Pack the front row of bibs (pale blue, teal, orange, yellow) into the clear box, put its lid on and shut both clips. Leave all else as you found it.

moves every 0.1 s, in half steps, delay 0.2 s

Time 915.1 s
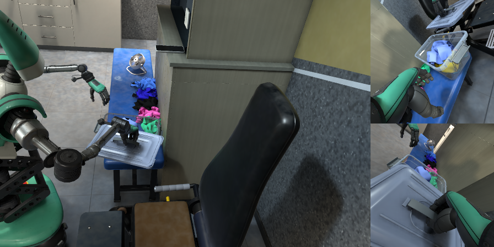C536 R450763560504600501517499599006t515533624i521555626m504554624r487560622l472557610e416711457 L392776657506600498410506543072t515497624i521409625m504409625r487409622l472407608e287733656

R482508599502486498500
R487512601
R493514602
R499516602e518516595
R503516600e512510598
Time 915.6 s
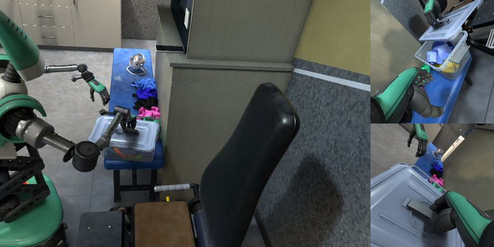C536 R445767587504600501506498600006t515533624i521555626m504554624r487560622l472557610e424719480 L392776657506600498410507543072t515497624i521409625m504409625r487409622l472407608e287733656

R504516598e506510596
R502520580
R503522560
R503512532
R500504510
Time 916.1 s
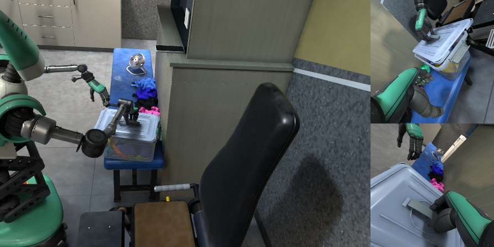C536 R446772609504600501506499600006t515533624i521555626m504554624r487560622l472557610e425722502 L392776657506600498410507543072t515497624i521409625m504409625r487409622l472407608e287733656

hold
hold
R508506508
R515512513500498500500
R511516512
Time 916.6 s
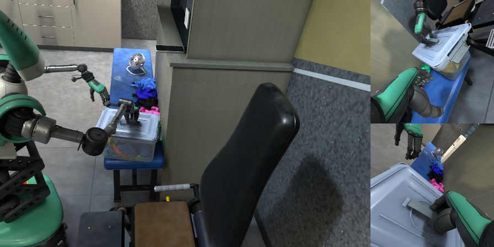C536 R446773611505600502506498600006t515533624i521555626m504554624r487560622l472557610e425723504 L392776657506600498410507543072t515497624i521409625m504409625r487409622l472407608e287733656

R504516504
R500518500500500498500
R500518498
R500516500
R500514500
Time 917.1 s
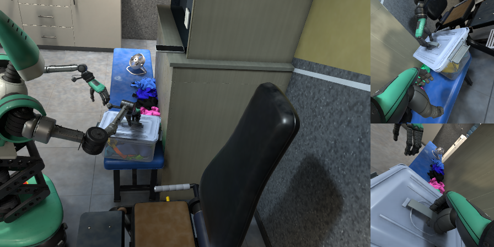C536 R448778612505600502505498600006t515533624i521555626m504554624r487560622l472556610e424725507 L392776657506600498410507543072t515497624i521409625m504409625r487409622l472407608e287733656

R500510500
R500510498
hold
hold
hold
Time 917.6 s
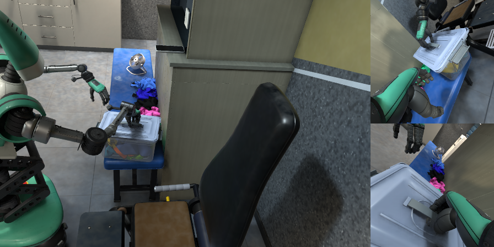C536 R448779613506600502505498600006t515534624i521555626m504554624r487560622l472557610e423725507 L392776657506600498410507543072t515497624i521409625m504409625r487409622l472407608e287733656

hold
hold
hold
hold
hold
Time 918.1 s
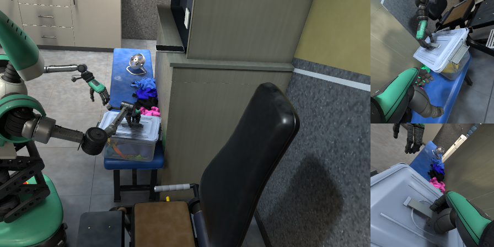C536 R448779613506600502505498600006t515534624i521555626m504554624r487560622l472557610e423725507 L392776657506600498410507543072t515497624i521409625m504409625r487409622l472407608e287733656

hold
hold
hold
hold
hold
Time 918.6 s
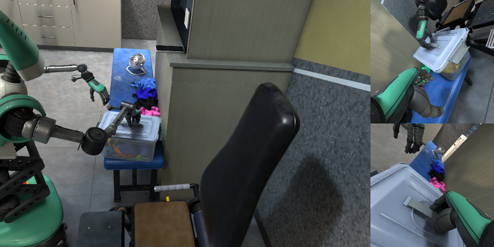C536 R448779613506600502505498600006t515534624i521555626m504554624r487560622l472557610e423725507 L392776657506600498410507543072t515497624i521409625m504409625r487409622l472407608e287733656

hold
hold
hold
hold
hold
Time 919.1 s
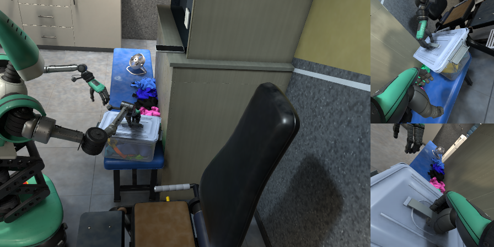C536 R448779613506600502505498600006t515534624i521555626m504554624r487560622l472557610e423725507 L392776657506600498410507543072t515497624i521409625m504409625r487409622l472407608e287733656

hold
hold
hold
hold
hold
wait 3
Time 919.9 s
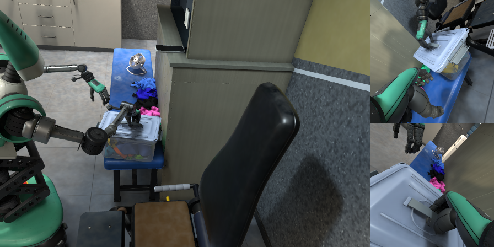C536 R448779613506600502505498600006t515534624i521555626m504554624r487560622l472557610e423725507 L392776657506600498410507543072t515497624i521409625m504409625r487409622l472407608e287733656

hold
hold
hold
hold
hold
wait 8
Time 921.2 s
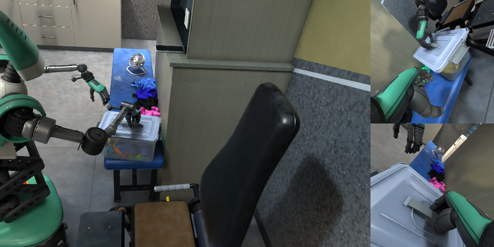C536 R448779613506600502505498600006t515534624i521555626m504554624r487560622l472557610e423725507 L392776657506600498410507543072t515497624i521409625m504409625r487409622l472407608e287733656

hold
hold
R500510496
R500502498
hold
hold
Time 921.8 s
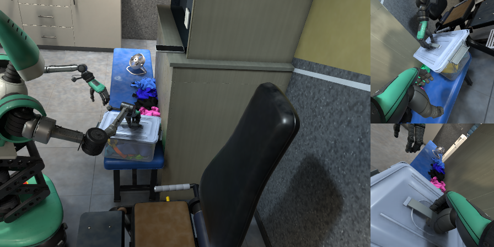C536 R448780612506600502505498600006t515533624i521554626m504554624r487560622l472556609e423726507 L392776657506600498410507543072t515497624i521409625m504409625r487409622l472407608e287733656

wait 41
R500498500500500500500
hold
hold
hold
R500500500t501504499i500497499l499500500
